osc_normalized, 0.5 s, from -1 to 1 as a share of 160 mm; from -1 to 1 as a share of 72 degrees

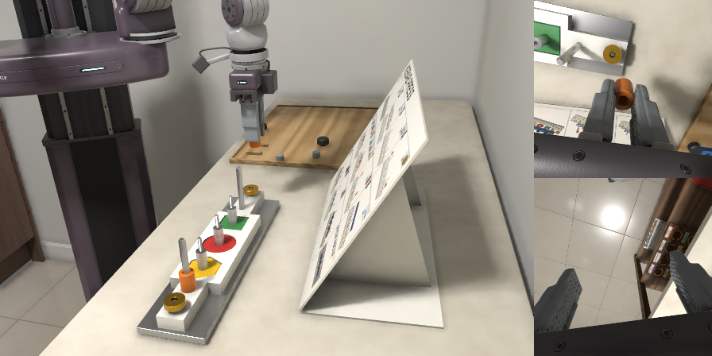R 332 -110 310, 0 0 -100, 0 100 0, 94. L 313 355 156, -1 1 -100, -89 46 1, 21. Base. Camera 1166 206 465, -89 17 -42, 22 97 -6

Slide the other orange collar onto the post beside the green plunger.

[0.003, -0.003, -0.001, 0.000, 0.000, 0.000, -1.00, 0.315, -0.238, -0.031, 0.000, 0.000, 0.000, 1.00, 0.000, 0.000, 0.000]
